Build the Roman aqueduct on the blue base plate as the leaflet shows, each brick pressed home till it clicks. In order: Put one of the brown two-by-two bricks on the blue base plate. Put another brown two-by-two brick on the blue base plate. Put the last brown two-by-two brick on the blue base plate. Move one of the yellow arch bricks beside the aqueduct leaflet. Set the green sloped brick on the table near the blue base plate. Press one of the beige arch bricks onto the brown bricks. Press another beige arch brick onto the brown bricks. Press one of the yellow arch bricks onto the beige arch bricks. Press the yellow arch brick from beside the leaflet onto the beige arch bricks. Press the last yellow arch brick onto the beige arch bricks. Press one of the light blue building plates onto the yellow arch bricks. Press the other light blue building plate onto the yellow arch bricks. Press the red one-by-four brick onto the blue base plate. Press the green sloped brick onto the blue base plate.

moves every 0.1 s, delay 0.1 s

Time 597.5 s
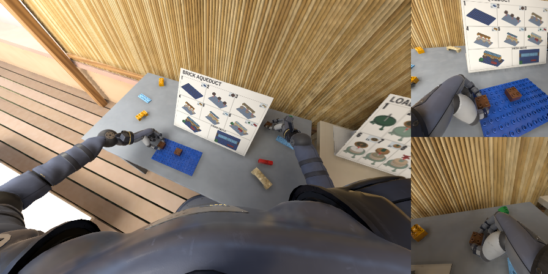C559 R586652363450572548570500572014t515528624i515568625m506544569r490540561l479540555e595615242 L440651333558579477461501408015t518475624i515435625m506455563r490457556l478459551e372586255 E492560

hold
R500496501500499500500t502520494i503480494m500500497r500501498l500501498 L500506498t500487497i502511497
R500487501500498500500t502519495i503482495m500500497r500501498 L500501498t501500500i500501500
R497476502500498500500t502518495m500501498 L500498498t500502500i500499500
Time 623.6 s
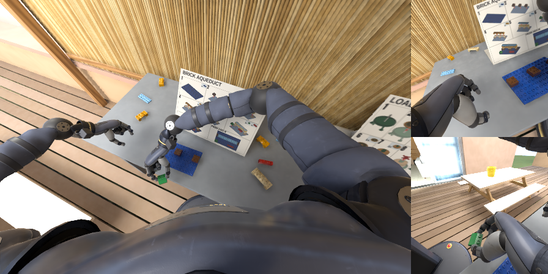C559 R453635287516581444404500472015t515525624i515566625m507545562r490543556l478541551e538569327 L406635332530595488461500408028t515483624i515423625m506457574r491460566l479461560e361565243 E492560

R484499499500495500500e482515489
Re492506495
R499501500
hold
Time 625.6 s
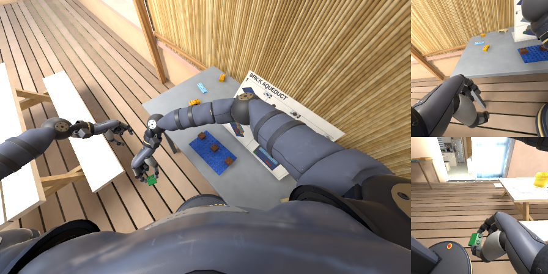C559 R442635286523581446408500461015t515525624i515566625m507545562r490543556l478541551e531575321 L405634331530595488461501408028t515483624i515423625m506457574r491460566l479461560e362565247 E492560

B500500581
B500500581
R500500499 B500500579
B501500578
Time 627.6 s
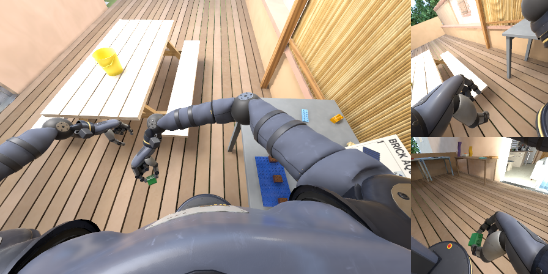C559 R442634287523581446408500461015t515525624i515566625m507545562r490543556l478541551e528575322 L406634332530595488461501408028t515483624i515423625m506457574r491460566l479461560e361565243 E492560

B547500501
B555500501
B560500501
B563500501
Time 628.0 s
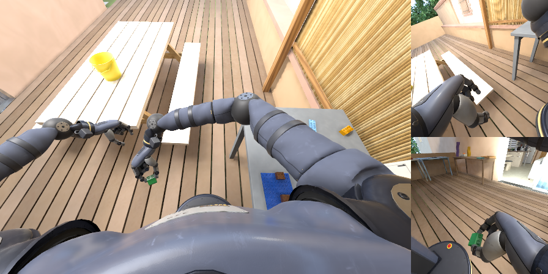C559 R442634286523581446408500461015t515525624i515566625m507545562r490543556l478541551e529574319 L406634332530595488461501408028t515483624i515423625m506457574r491460566l479461560e362565240 E492560

B564500501
B563500500
B560500500
B555500501
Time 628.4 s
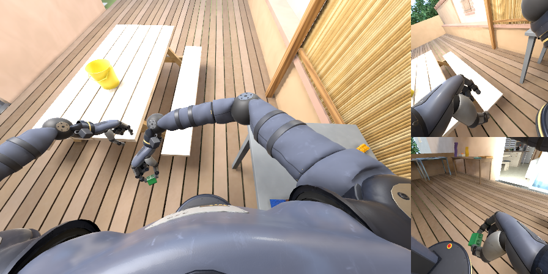C559 R442634286523581446408500461015t515525624i515566625m507545562r490543556l478541551e529574319 L406634332530595488461500408028t515483624i515423625m506457574r491460566l479461560e362565240 E492560

B548500501
B539500500
B528500500
L501498498 B517500500
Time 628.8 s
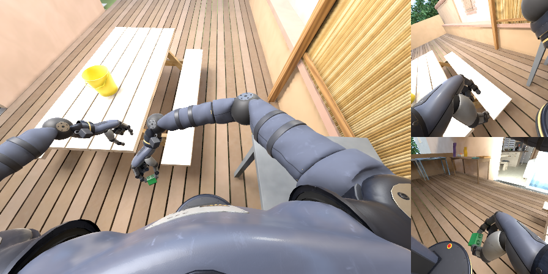C559 R442635286523581445408500461015t515525624i515566625m507545562r490543556l478541551e529574320 L406635331530595487461500408028t515483624i515423625m506457574r491460566l479461560e362565241 E492560

hold
B501500496
B499500491
B500500484
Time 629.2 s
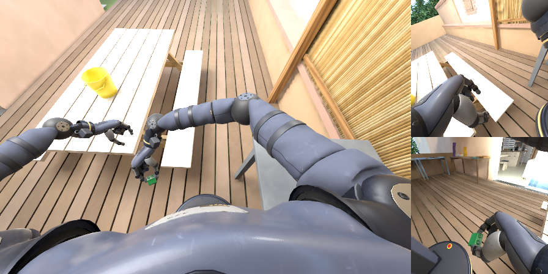C559 R442634286523581446408500461015t515525624i515566625m507545562r490543556l478541551e528575323 L406634332530595488461501408028t515483624i515423625m506457574r491460566l479461560e361565243 E492560

B500500478
B500500472
R501500500 L501500500 B500500467
L501499500 B500500462
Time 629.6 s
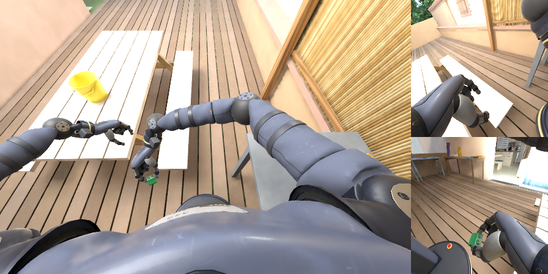C559 R442634286523581446408500461015t515525624i515566625m507545562r490543556l478541551e527574323 L406634332530595488461501408028t515483624i515423625m506457574r491460566l479461560e361565241 E492560

B500500457
B500500452
R501500501 B500500448
L501500500 B500500443
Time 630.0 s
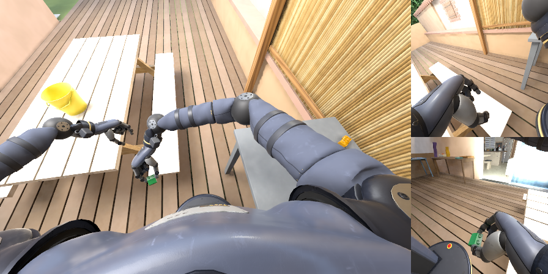C559 R443635286523581446408500461015t515525624i515566625m507545562r490543556l478541551e527574323 L406634332530595488461501408028t515483624i515423625m506457574r491460566l479461560e361565241 E492560

B500500439
B500500435
B500500431
B500500428
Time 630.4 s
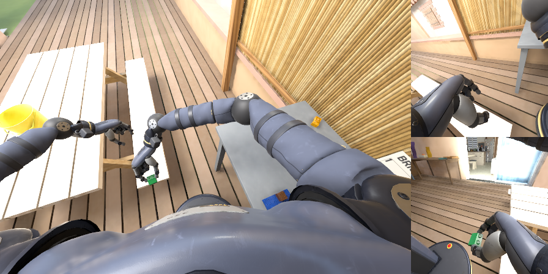C559 R443635286523581446408500461015t515525624i515566625m507545562r490543556l478541551e526574323 L406634332530595488461501408028t515483624i515423625m506457574r491460566l479461560e361565240 E492560

L501499500 B500500426
B500500423
L501500500500501500500 B500500420
B500500419
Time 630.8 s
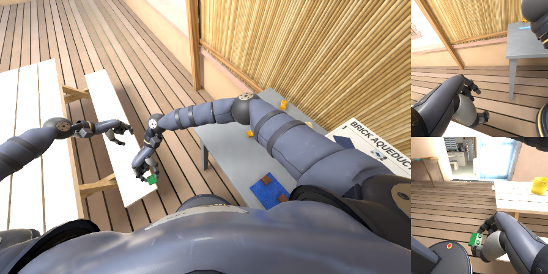C559 R443635286523581446408500461015t515525624i515566625m507545562r490543556l478541551e526574323 L406634332530595488461500408028t515483624i515423625m506457574r491460566l479461560e361565239 E492560

B500500418
B500499417
B500499416
Rt500517495i502485496 B500499416
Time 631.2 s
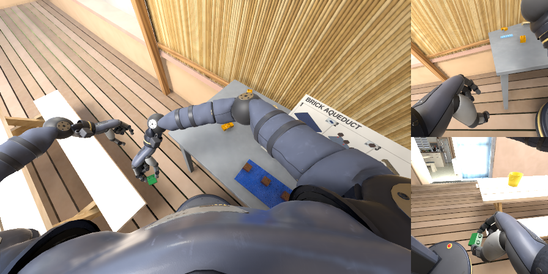C559 R443635286523581446408500461015t515525624i515566625m507545562r490543556l478541551e526574323 L406634332530595487460500408028t515483624i515423625m506457574r491460566l479461560e361565239 E492560

B500499417
L500499500 B500499418
B499499419
B499499420
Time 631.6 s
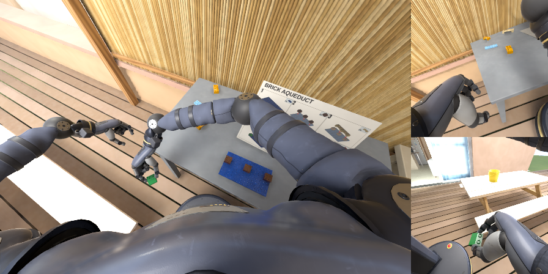C559 R443635286523581446408500461015t514526624i515567625m507545562r490543556l478541551e529574322 L406634332530595487460500408028t515483624i515423625m506457574r491460566l479461560e362565244 E492560

B500499422
B500499425
B500499429
B500499432
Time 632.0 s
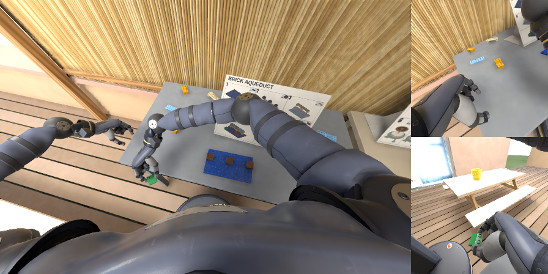C559 R443635286523581446408500461015t514526624i515567625m507545562r490543556l478541551e526574323 L406634332530595487460500408028t515483624i515423625m506457574r491460566l479461560e361565240 E492560

B500499435
B499499439
B499499443
B499499448
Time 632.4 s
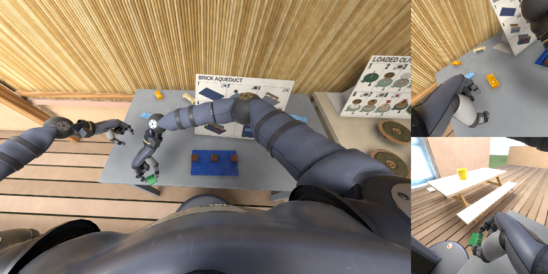C559 R443635286523581446408500461015t514526624i515567625m507545562r490543556l478541551e526574323 L406634332530595487460500408028t515483624i515423625m506457574r491460566l479461560e361565241 E492560

L500500499 B500499453
B500499457
B500499463
B499499469
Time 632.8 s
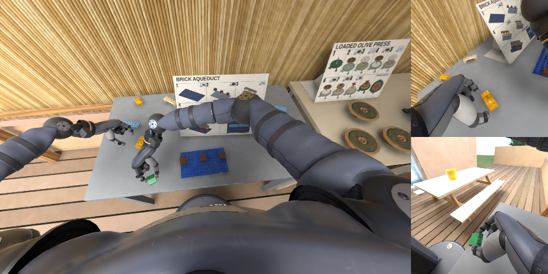C559 R443635286523581446408500461015t514526624i515567625m507545562r490543556l478541551e527574323 L406634332530595487460500408028t515483624i515423625m506457574r491460566l479461560e361565242 E492560

L499499499500499500500 B499499474
Rt502516496i503483495 B500499479
B500499485
R499500500 L499501500 B499499492
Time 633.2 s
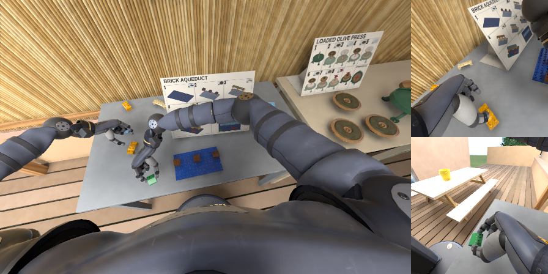C559 R443634286523581446408500461015t514526624i515567625m507545562r490543556l478541551e528575323 L406634332530595488461500408028t515483624i515423625m506457574r491460566l479461560e361565243 E492560

hold
hold
hold
hold
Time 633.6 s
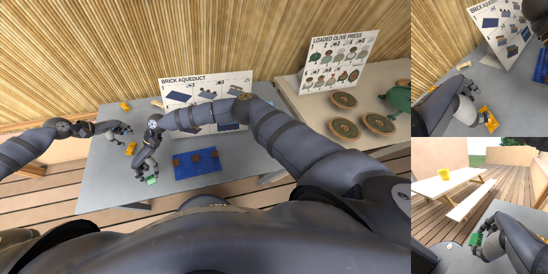C559 R442634286523581446408500461015t515526624i515567625m507545562r490543556l478541551e528575323 L406634332530595488461500408028t515483624i515423625m506457574r491460566l479461560e362565244 E492560

B501500498
B505500489
B511500476
B514500472
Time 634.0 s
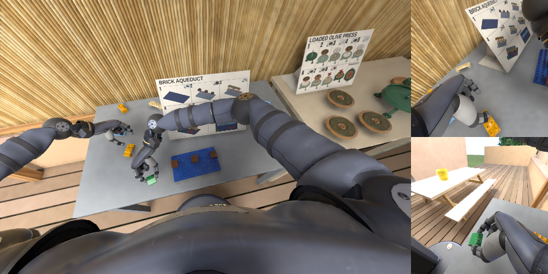C559 R443634287523581446408501461015t515526624i515567625m507545562r490543556l478541551e528575323 L406634332530595488461501408028t515483624i515423625m506457574r491460566l479461560e362565242 E492560

L502501503 B511500482
L500500500
hold
hold
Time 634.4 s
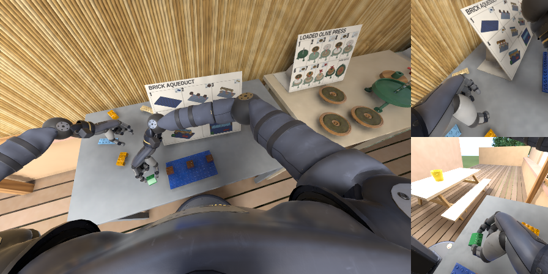C559 R442635286523581445408500461015t515526624i515567625m507545562r490543556l478541551e528574321 L406635331530595487461500408028t515483624i515423625m506457574r491460566l479461560e361565243 E492560

hold
hold
hold
Rt503516496
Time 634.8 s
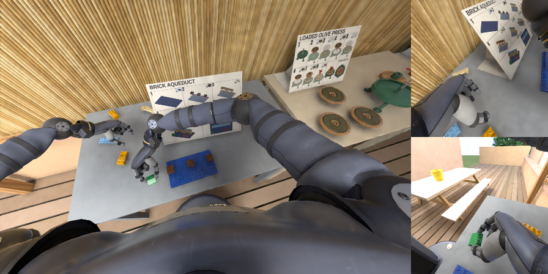C559 R442634286523581446408500461015t515526624i515567625m507545562r490543556l478541551e528574322 L405634332530595487461500408028t515483624i515423625m506457574r491460566l479461560e361565243 E492560

hold
hold
hold
R498507496502499501500e497508496 L501500509500500501500t500501500i500499500
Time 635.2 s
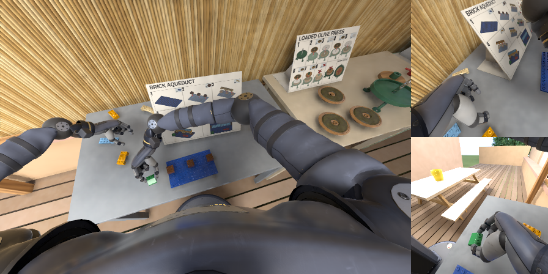C559 R442634286523581446408500461015t516526624i515567625m507545562r490543556l478541551e528574322 L406634332530595488461500408028t515483624i515423625m506457574r491460566l479461560e361565243 E492560

R494515491504497502500e494516491 L500501518501500502500
R492522488504496502500e492523486 L500502528502500504500
R492527488505496502500e492527482 L500502536502500505500
R495527492504498502500e494525483 L501501544502500506500
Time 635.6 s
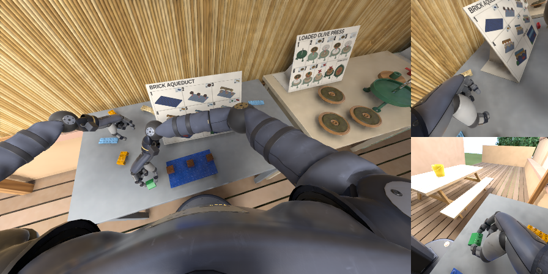C559 R440640283523584450409500458015t516526624i515567625m507545562r490543556l478541551e526581319 L405635339527596489461500408029t515484624i515422625m506457574r491460566l479461560e363568249 E492560

R498522497e497521486 L501502548502499506500
R500517499e499516489 L501503549503499506500
R500512499e499511492 L501503548503500507500
R500506500e499506495 L500502548503500507500
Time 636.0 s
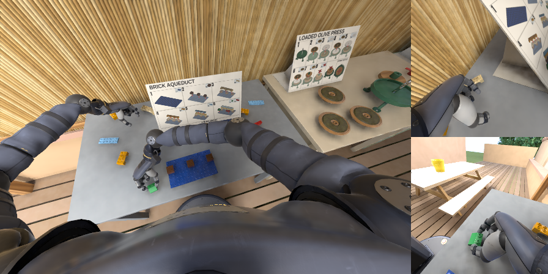C559 R439651281523585453410500456015t516526624i515567625m507545562r490543556l478541551e524590312 L405636363518598492461500408029t515484624i515422625m506457574r491460566l479461560e371574266 E492560

Rt500512497i501487497 L500502549503499507500
Rt500504499i500496499 L501503550503499507500
Rt500499500i500501500 L501504548504500507500
Rt500498500i500502500 L500509540504500507500
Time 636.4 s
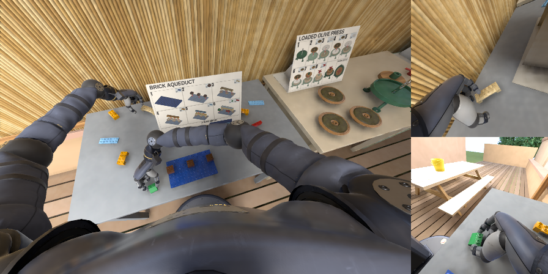C559 R439652281522586453410500456016t516525624i515567625m507545562r490543556l478541551e524592311 L405638385509600496462499408029t515484624i515422625m506457574r491460566l479461560e385576285 E492560

Rt500497500i500503500 L500514529503499507500
Rt500496500i500504500 L500516515502499505500
Rt500495500i501506500m500499505r500498504l500499502 L500514505502500503500
Rm500499506l500498505 L499509500
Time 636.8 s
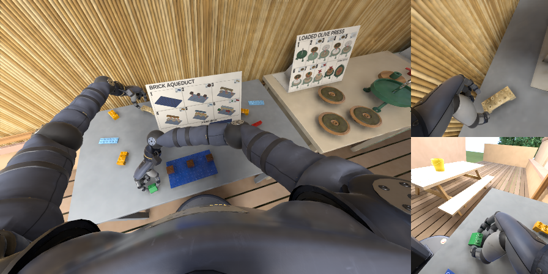C559 R439653281522586453410500456022t516521624i515572625m507545563r490543556l478541551e524592311 L405644395501600499462499407029t515484624i515422625m506457574r491460566l479461560e399576297 E492560

Rm500501507r500498507l500499504
Ri500501500m500500506r500500504
Rt499500501m500500505r500500502l501500502 L500500500
R500498500m500499504r500500502 L501501499
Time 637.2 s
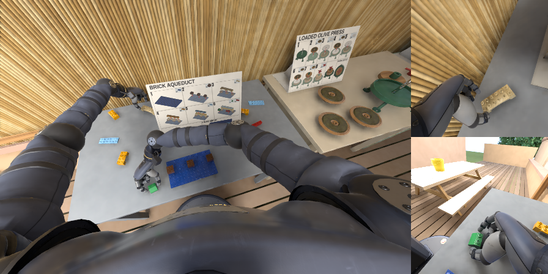C559 R439653281523586454410500456027t516518624i516575625m507544571r490541562l478540556e524592311 L405645395500600500462500408029t515484624i515422625m506457574r491460566l479461560e400577298 E492560

R500489500l500500502 L508504497500499500500
R502479501t500498500i499502500r500500502l500500502 L515508494
R513474505500505500500r500500502 L517512493
R525474510499510500500i500502500 L514514493t500496500i500504500
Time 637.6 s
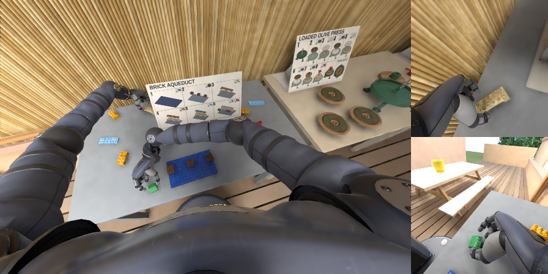C559 R439648281522586454410500456027t515518625i515576625m507543574r490541564l478540558e526590313 L409647394500600500463500407029t515484624i515422625m506457574r491460566l479461560e399579296 E492560

R535480516499515500500r500499501l500499501 L509511497t500495500
R541486518499517500500 L503507499t500495500i500504500
R541491517498517500500 L500503500t500496500i500504500
R537494515498515500500 Lt500496500i500504500
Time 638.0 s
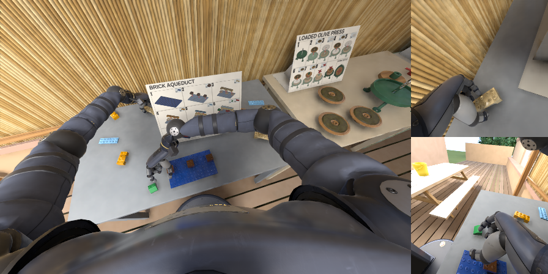C559 R455638288510585449402500479029t515516625i515578625m507543574r490540566l478539560e548586321 L412652392500600500463500407023t515479624i515426625m506457574r491460566l479461560e399582295 E492560

R529496512499512499500 Lt500496500i500504500
R521498509499509499500 Lt500496500i500504500
R511499504 Lt500496500i500504500
R503500501 L500500500t500499500i500501500
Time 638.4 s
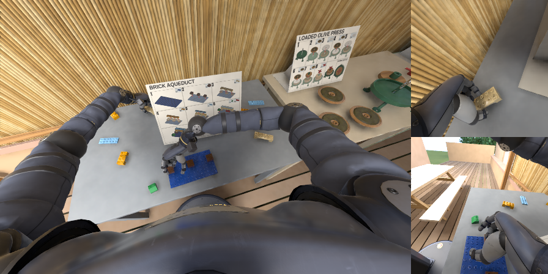C559 R466637293502584447400500497029t515516625i515578625m507543574r490540566l478539560e567583321 L412652392500600500463500407017t515475624i515430625m506457574r491460566l479461560e399582295 E492560

R500500500500500500500 Lt500495499i500505499r499500499l500500499
Lt501488497i502511497m500500497r500500497l500500497
R501500500e500493504 L500498500t501483495i502516495r500500497l501500497
R508499502500503500500e504472513 L500490500m500500497r500500497e492493499
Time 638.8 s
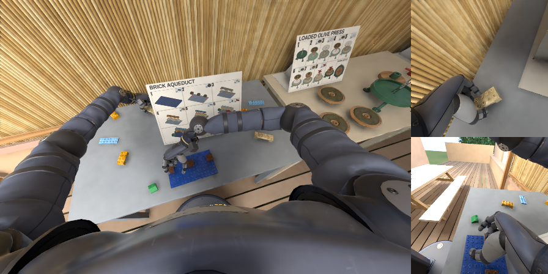C559 R467637293502584446400500497029t515516625i515578625m507543574r490540566l478539560e568583321 L412652392500600500463500407015t515474624i515431625m507457573r490460565l479461559e400582295 E492560

R517499506500507500500e512459515 L499482498t501484496i502516496m500500497r500500497l501499497
R526498512499511500500e521454511 L493479487498502496500m500500497r500500497
R533497514499514500500e527456505 L486481475496505492500m500500497r500500497l500500498
R538497516499516500500e534462498 L479491464495507489500m500500497r500500497l500500498
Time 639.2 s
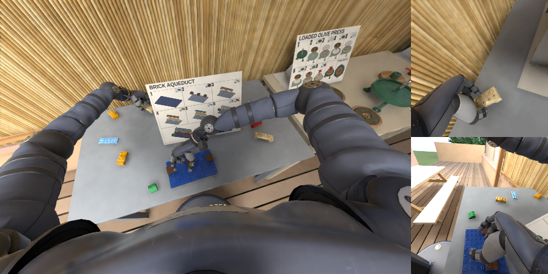C559 R473636296496584446400500507029t515516625i515578625m507543574r490540566l478539560e573567326 L411646390502600499462500408014t515473624i515432625m507456569r490460561l479460555e394578292 E492560

R542497516499517500500e538469491 L476501455494508487500
R543497517499518500500e541475485 L482505450494506488500m500500497r500499498l500499498
R543498517499518500500e542482480 L492503448496503491500
R544499517499518500500e541483477 L504500447498499496500
